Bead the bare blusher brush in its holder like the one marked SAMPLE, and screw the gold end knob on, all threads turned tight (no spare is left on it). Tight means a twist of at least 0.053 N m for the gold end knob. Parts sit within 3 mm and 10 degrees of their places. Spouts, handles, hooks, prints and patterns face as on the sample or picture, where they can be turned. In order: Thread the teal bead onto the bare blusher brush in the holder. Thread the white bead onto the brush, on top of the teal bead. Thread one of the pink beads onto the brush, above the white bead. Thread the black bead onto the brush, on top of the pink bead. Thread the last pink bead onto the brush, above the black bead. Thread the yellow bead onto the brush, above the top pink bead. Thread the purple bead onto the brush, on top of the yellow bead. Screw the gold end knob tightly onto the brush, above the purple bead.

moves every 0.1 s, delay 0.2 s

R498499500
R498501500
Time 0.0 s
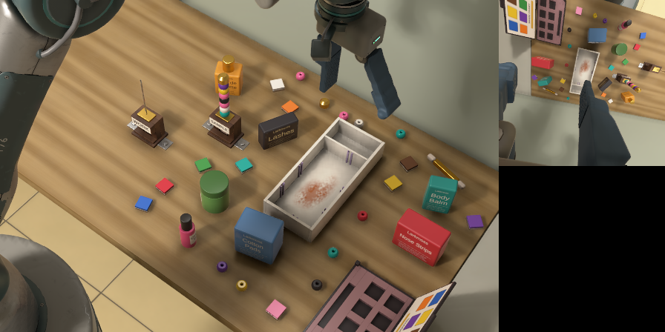C554 R529709436499600500425500566090e454612388

R499508499e502511502
R499516499e502520501
R499524499e502526502
R499526500e503525502
R498525500e503524502
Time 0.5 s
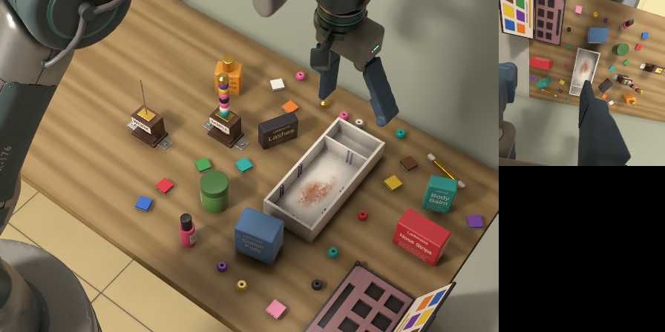C554 R529715436499600500425499566090e454618388

R498521500e502523502
R498519500e501523501
R499517500e501523501
R499512500e500521500
hold
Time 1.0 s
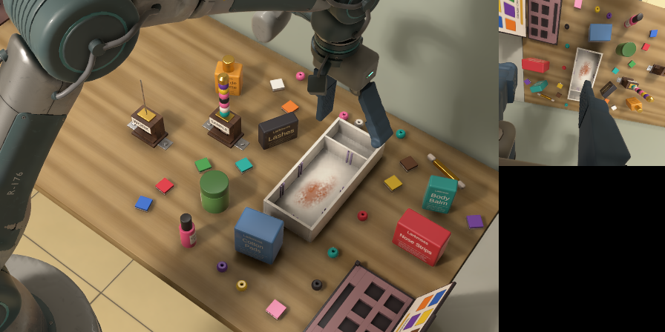C554 R529727436499600500425499566090e454629388

hold
R499498499
hold
hold
B501502500
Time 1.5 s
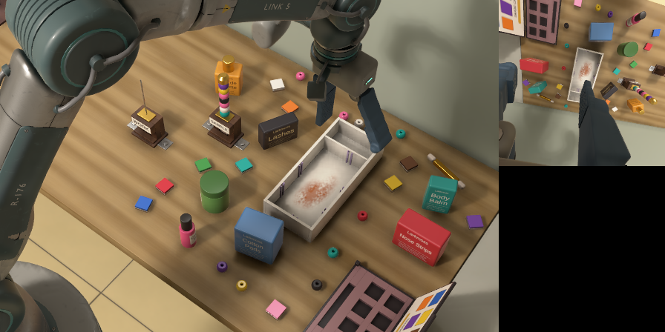C554 R529729436499600500425499566090e454632388

B507509500
B517522500
B526534499
B530541499
B530541499
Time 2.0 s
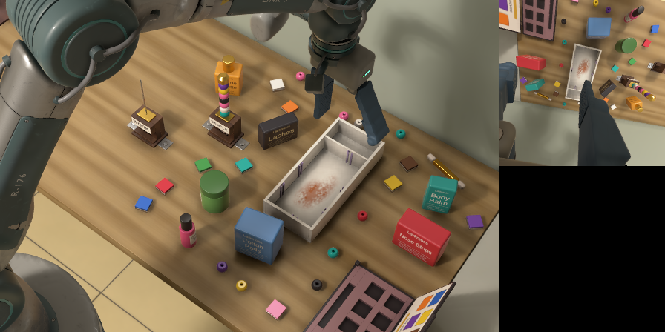C554 R528729446499600500425499566090e452632398

B526534500
B517523500
hold
hold
hold
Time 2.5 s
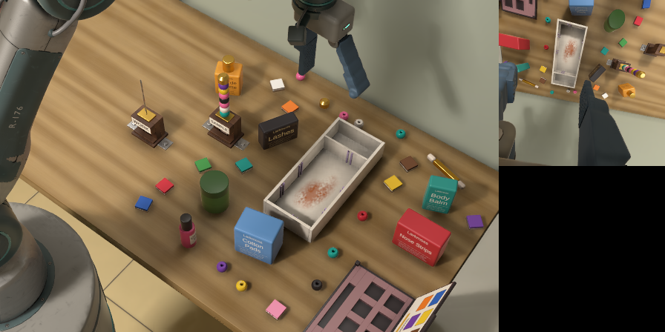C554 R523729464499600499425500567090e448632415

hold
hold
hold
hold
R500501494500498499460
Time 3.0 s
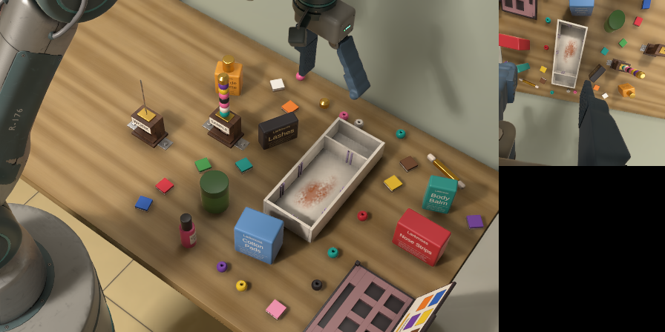C554 R524729463499600500425499567090e449632415

R501506488500495499460
R503512477500489499460
R505518467500483500460
R507522457500475500468
R507526452500468500500
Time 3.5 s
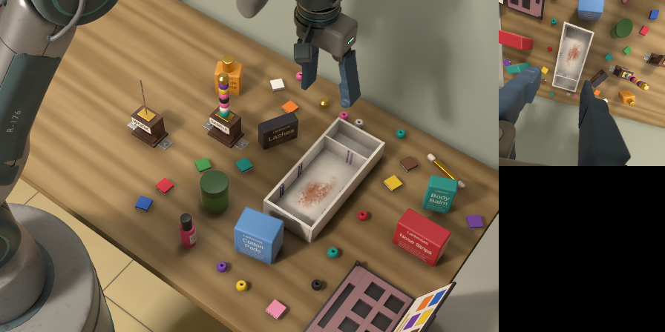C554 R525734455500600500416500555048e449631412

R507527451500463500500
R507527453499462500500
R507529456499461499500
R506532457499461499500
R505537459499463499500
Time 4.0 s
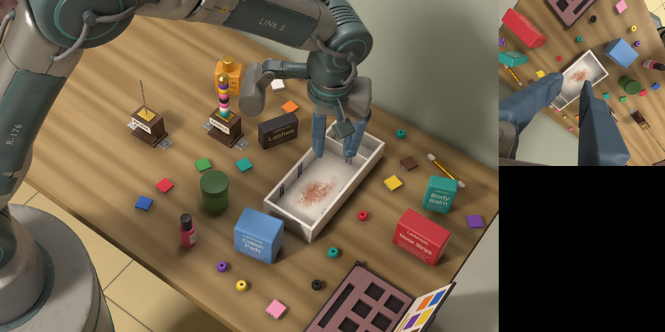C554 R530748431500600501400500495032e454632404

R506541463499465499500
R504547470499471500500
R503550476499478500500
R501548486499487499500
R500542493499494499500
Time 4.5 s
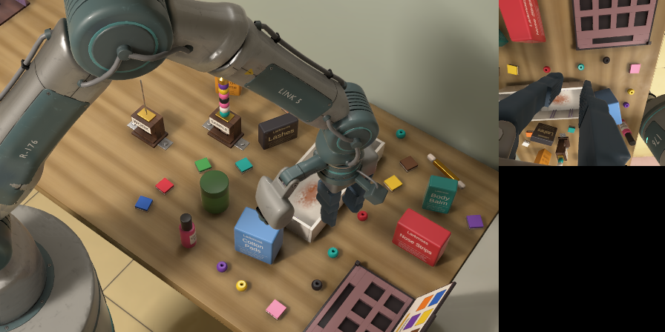C554 R532771413499600501418500443032e466640399

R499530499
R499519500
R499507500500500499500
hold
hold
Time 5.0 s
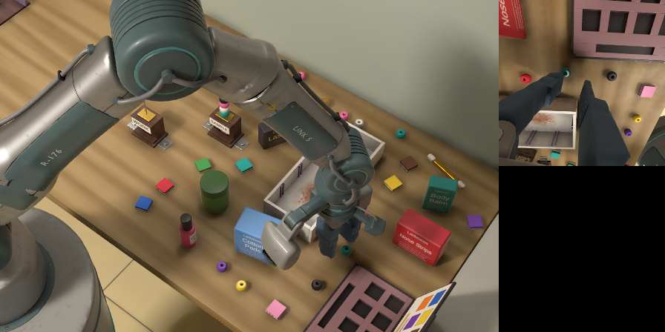C554 R533786411500600500421500438032e474647400

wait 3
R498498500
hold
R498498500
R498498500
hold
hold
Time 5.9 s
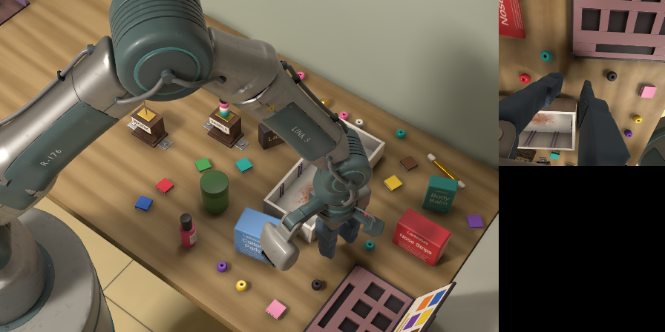C554 R532786411500600500421500438032e474647400

R499494500
R500488500500498500500
R504483501500491500500
R510483501500483500500
R519491503500475500500
R525502503500472500500
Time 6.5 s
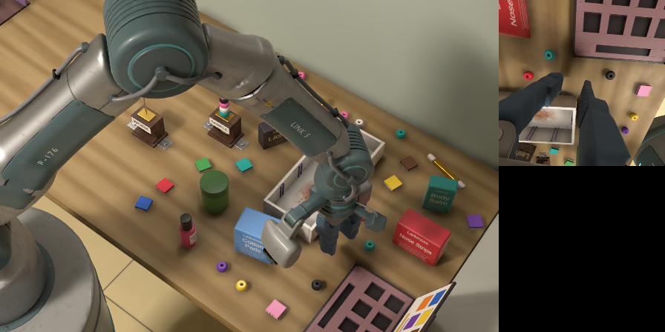C554 R534781412500600500427500432032e472645399

R529511504500479500500
R528514504500488500500
R522511503500495499500
R514506502
R505501501500500499500
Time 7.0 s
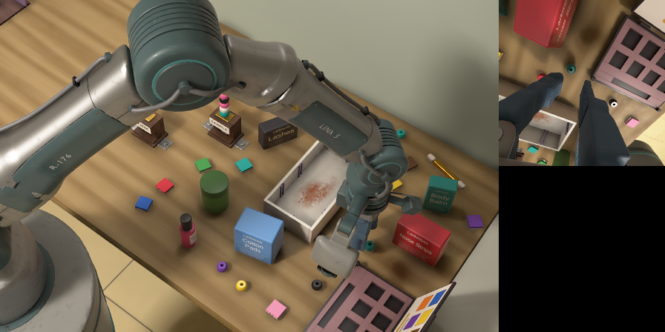C554 R547785413499600500455500411032e480655400

R500500500
R499499500
hold
R499499500
R499503500
R499507500
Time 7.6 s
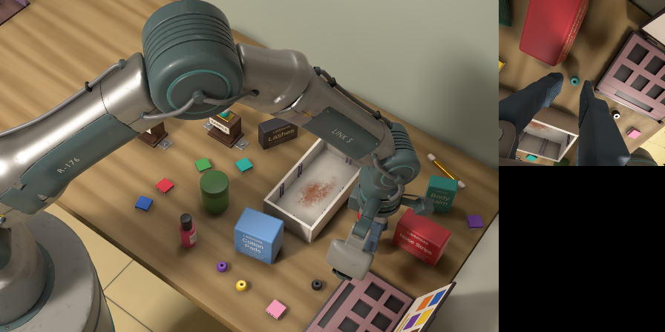C554 R550786414500600500455500411032e481656401

R500511500
R500512501
R500511502
R499509503
R499505502
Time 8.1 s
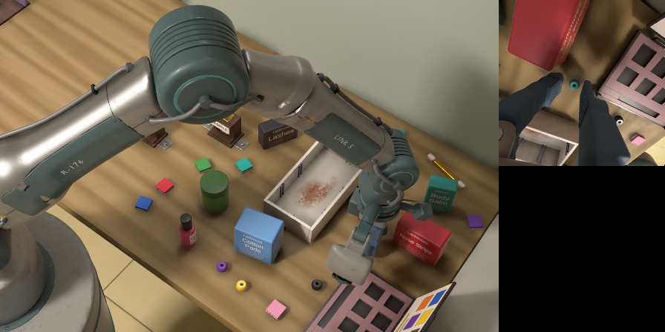C554 R550791414500600500455500411032e484660401

R499502501
hold
hold
R499500500500500500482
hold
hold
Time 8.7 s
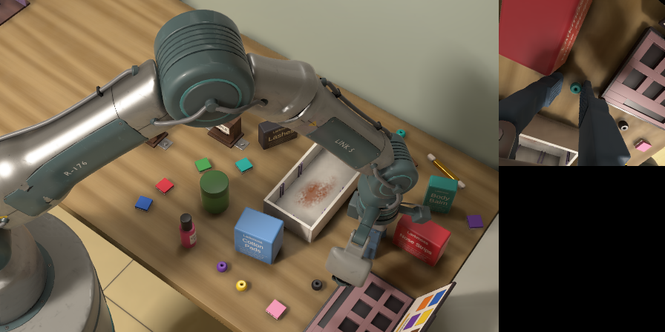C554 R550793415500600500455500411032e485661402

hold
R499497500500500499495
R499491500
R499479500
R498465500
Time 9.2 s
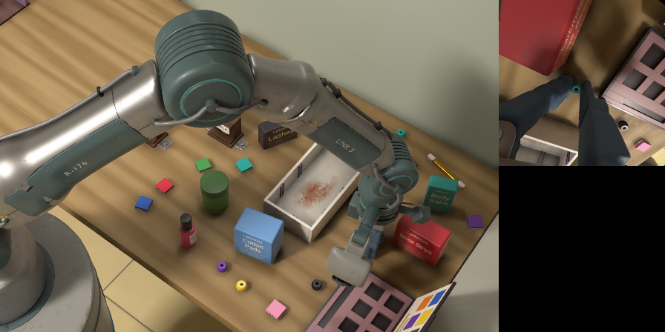C554 R551793415500600500455500411017e484660402

R496453502
R493445505
R487443510500501501500
R480446515
R473452521500502500500
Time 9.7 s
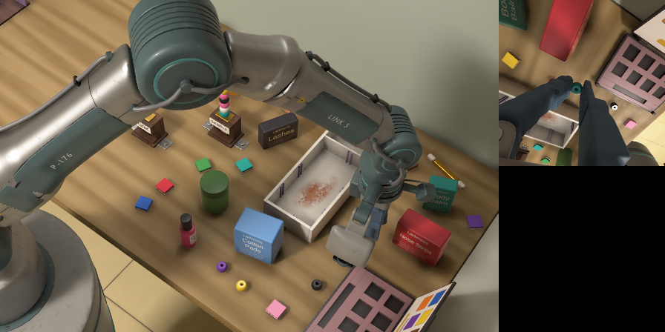C554 R549772416501600500455500411017e474647401

R467459527500502500500
R461468532
R458476535500502501500
R455483537
R454488538501502501500
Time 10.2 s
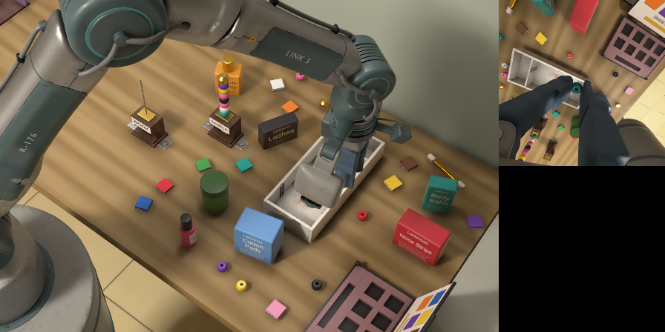C554 R534751429501600500453500412017e456633405

R454491538501503501500
R454491538
R454491538500502501500
R453491538501503500500
R454491539501503500500
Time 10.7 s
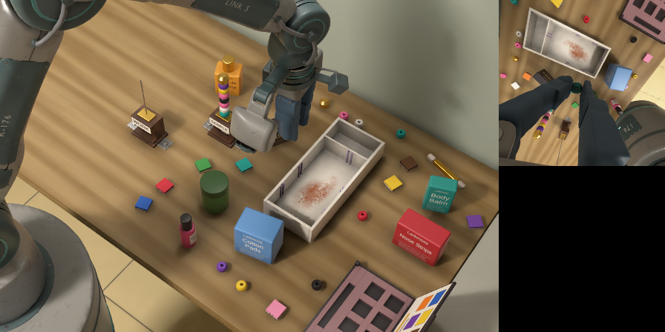C554 R511746449500600500449500414017e442627410

R454491539501502501500
R454491539500502501500
R454491538501503501500
R453491538
R454492538501502501500
